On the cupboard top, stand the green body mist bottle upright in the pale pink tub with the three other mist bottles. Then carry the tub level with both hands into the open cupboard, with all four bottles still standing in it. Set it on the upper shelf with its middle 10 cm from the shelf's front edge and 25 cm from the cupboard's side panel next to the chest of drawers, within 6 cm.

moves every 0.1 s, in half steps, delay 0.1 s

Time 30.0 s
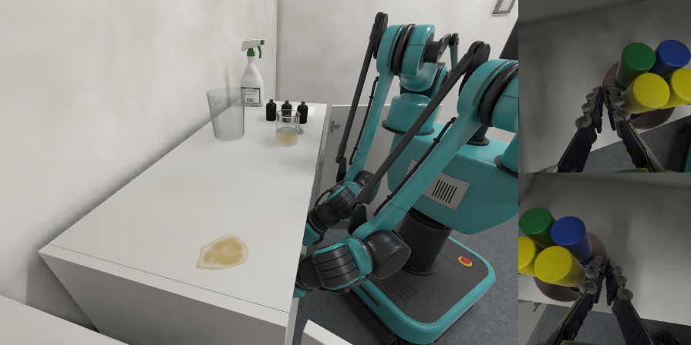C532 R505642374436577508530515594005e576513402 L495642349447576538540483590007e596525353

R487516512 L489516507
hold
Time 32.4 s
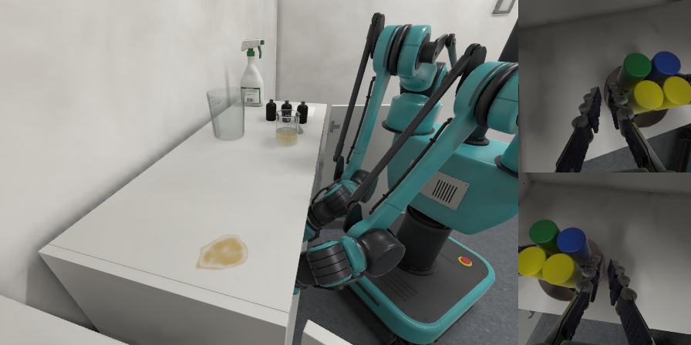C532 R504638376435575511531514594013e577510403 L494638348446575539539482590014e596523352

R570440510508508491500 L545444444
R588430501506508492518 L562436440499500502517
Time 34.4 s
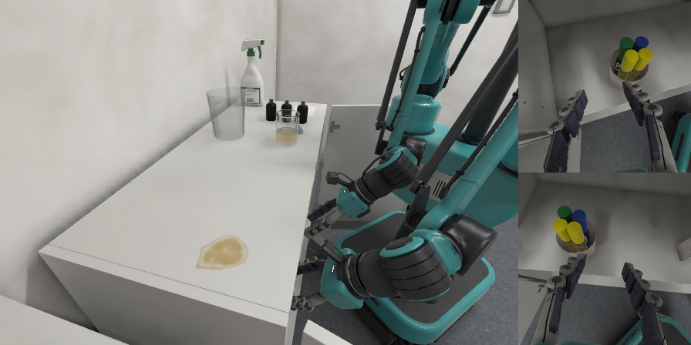C532 R531616375438577516535510593060e595488404 L514618331446575538539482590060e609501344

hold
hold
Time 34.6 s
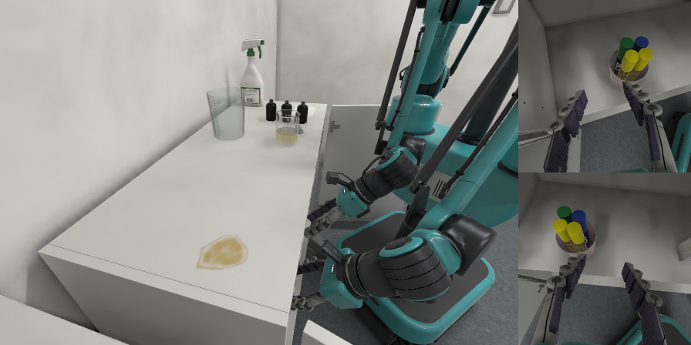C532 R531616375438577516535510593060e595488404 L514618331446575538539482590060e609501344

hold
hold
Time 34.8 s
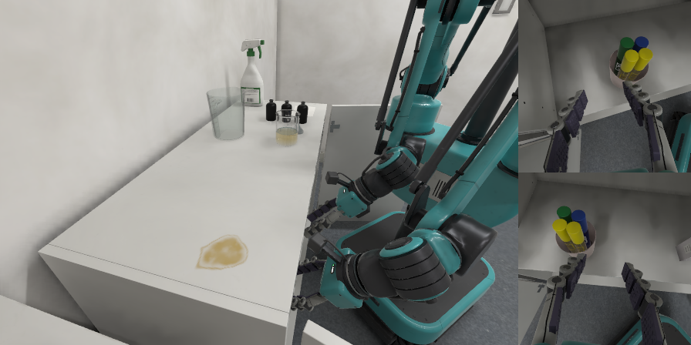C532 R531617375438577516535510593060e595488404 L514618331446575538539482590060e609501344

hold
hold
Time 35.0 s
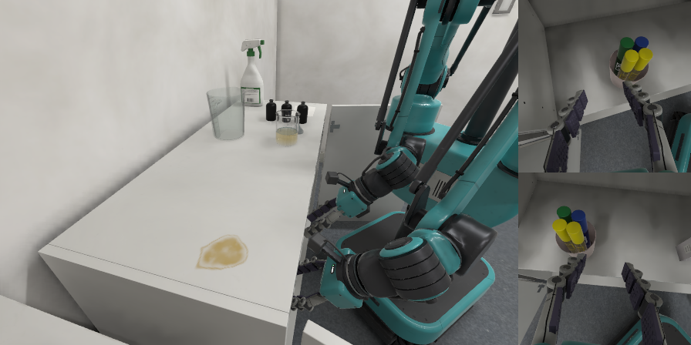C532 R531617375438577516535510593060e595488404 L514618331446575538539482590060e609501344

hold
hold
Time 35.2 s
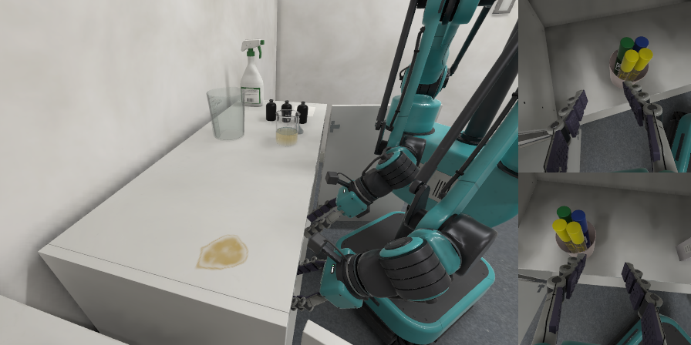C532 R531617375438577516535510593060e595488404 L514618331446575538539482590060e609501344

done
